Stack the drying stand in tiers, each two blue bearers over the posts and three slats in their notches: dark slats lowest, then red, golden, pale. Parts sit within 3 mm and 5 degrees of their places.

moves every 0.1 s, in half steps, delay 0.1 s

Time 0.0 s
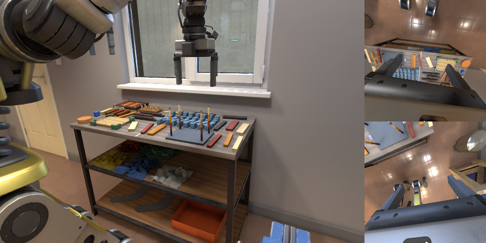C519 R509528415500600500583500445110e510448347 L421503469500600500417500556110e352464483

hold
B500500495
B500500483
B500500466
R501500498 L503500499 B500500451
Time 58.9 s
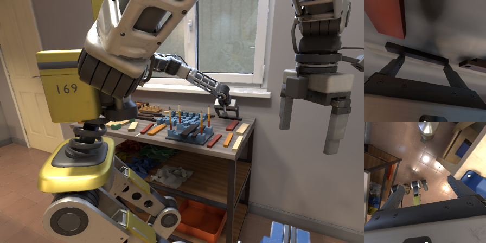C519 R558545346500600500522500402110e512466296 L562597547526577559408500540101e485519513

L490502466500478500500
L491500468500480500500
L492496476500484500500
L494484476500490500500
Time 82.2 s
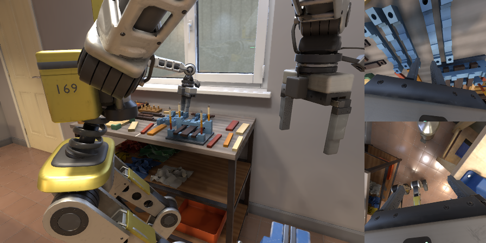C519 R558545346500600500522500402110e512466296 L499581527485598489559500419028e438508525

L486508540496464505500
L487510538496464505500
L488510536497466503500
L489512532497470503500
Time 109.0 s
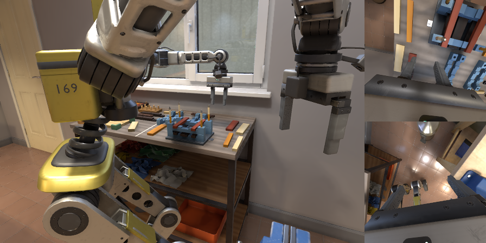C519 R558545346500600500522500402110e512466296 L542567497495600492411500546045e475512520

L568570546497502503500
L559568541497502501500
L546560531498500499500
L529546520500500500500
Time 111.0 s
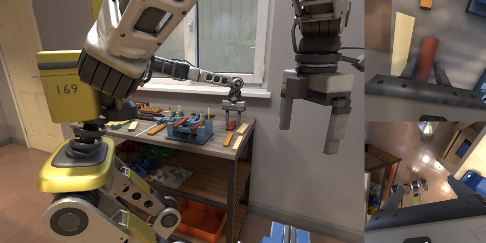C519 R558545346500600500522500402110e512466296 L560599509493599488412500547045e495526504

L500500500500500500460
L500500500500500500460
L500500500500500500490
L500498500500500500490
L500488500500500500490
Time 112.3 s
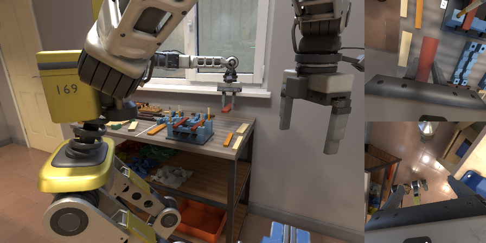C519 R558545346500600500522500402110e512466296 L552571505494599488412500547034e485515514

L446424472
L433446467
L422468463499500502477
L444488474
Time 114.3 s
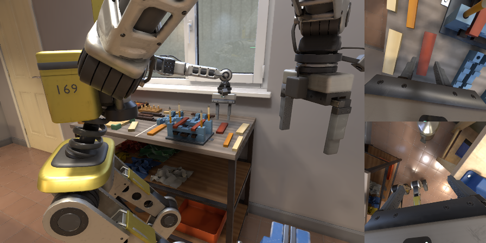C519 R558545346500600500522500402110e512466296 L547588505495599487408500538045e479521516

hold
hold
hold
L500510500
L500522500502498501500
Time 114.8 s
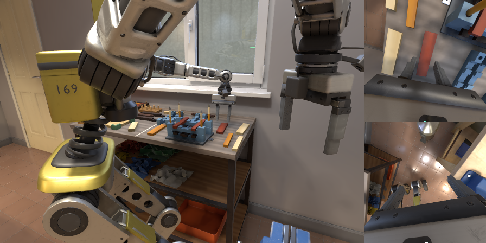C519 R558545346500600500522500402110e512466296 L547589505495599487408500538045e479521516

L498534499
L498540499
L500534500
L500520500
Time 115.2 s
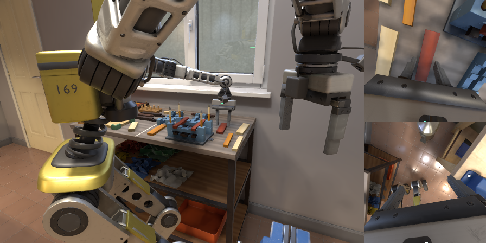C519 R558545346500600500522500402110e512466296 L547597505495599488407500538045e480524515

L500508500
hold
L500500500
L500500500500500500460
L500500500500500500460
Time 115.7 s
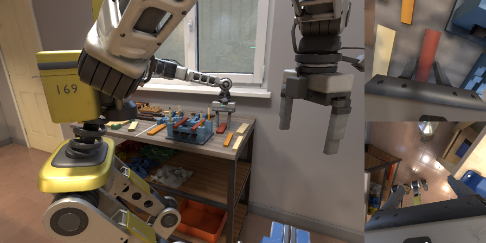C519 R558545346500600500522500402110e512466296 L547598505495599488407500537045e481525514

L500500500500500500464
hold
L500494500
L500482500
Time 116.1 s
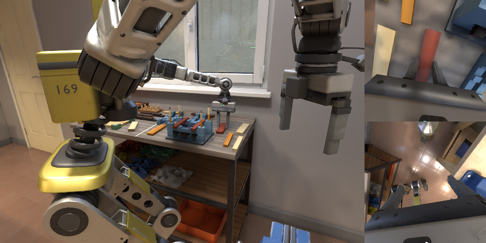C519 R558545346500600500522500402110e512466296 L547598505495599488407500537033e481525514

L500460500
L500434500
L500412500
L501398498
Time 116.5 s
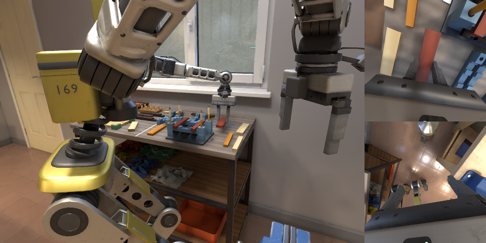C519 R558545346500600500522500402110e512466296 L547590505495599488407500537033e479522516

L498392499
L494392498e494458509
L482402491e485460511
L462418481497502501500
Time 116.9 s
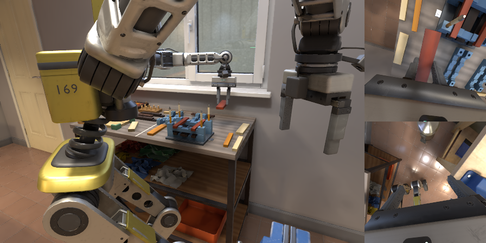C519 R558545346500600500522500402110e512466296 L546565504495599488407500537033e478513518

L443440471497504501500
L424458464500504500500
L413482459500504500500
L410506456499506502500
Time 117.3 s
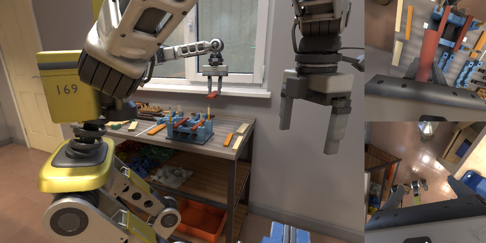C519 R558545346500600500522500402110e512466296 L533553497495599488408500540033e468509522

L414532457499506502500
L417552459497506501500
L424564464497504501500
L436572471
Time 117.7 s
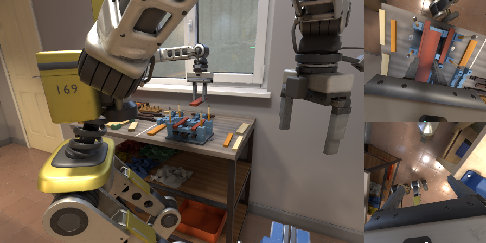C519 R558545346500600500522500402110e512466296 L514561488494599488410500544033e454509525

L455570478500502500500
L473564487
L486550492500502500500
L494534498
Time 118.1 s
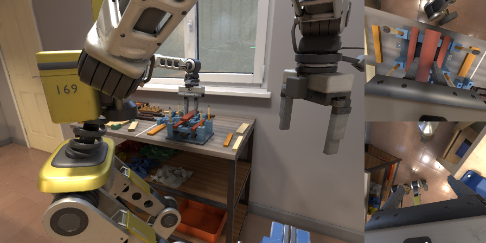C519 R558545346500600500522500402110e512466296 L506575484494599488411500545033e447511526

L500520500
L500510500
hold
L500500500
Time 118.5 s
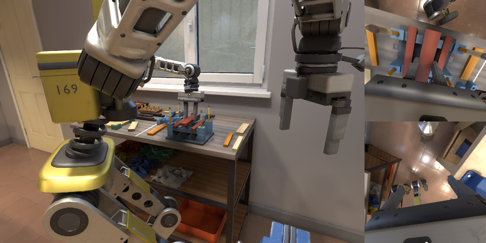C519 R558545346500600500522500402110e512466296 L506579484494599488411500545033e447512525

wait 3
L500504500
L500510500
L500516500
L500518500
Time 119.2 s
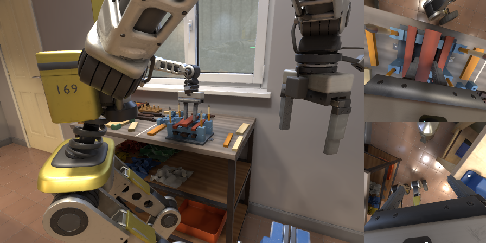C519 R558545346500600500522500402110e512466296 L506580484494599488411500545033e447512525

L500516500
L500510500
L500504500
hold
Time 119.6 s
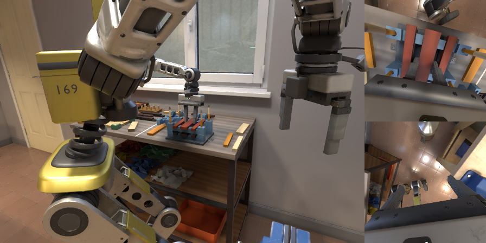C519 R558545346500600500522500402110e512466296 L506583484494599488411500545033e448513525

hold
L500500500500500500510
L500500500500500500509
hold
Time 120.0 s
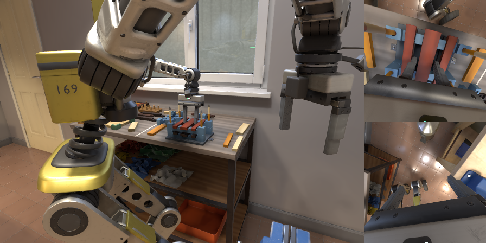C519 R558545346500600500522500402110e512466296 L506584484494599488411500545043e448513525

hold
L500494500
L500486500
L500472504
L503454510
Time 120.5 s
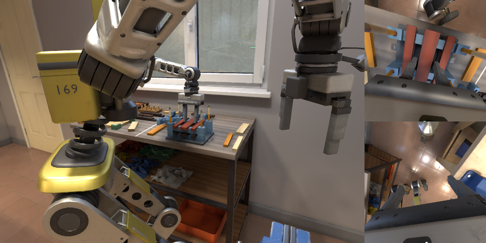C519 R558545346500600500522500402110e512466296 L506582484494599488411500545042e447513525

L503448525
L503454546503500499500
L506468571505500498487
L509484592508500497500
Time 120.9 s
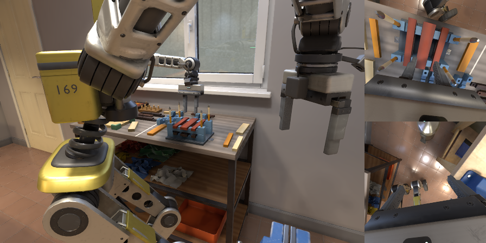C519 R558545346500600500522500402110e512466296 L506571492495599489411500545041e444510526

L511502603510500495500
L510516605509500495500
L510530601508500497500
L508544594508500497500
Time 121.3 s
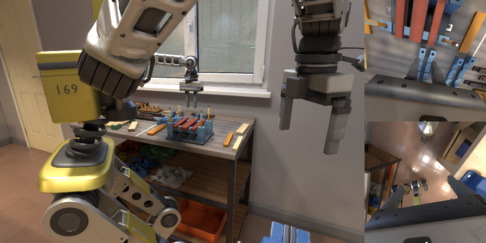C519 R558545346500600500522500402110e512466296 L508572511497600494411500545029e439508525

L510552579508500497500
L506556561505500498500
L504552538505500498500
L502542518
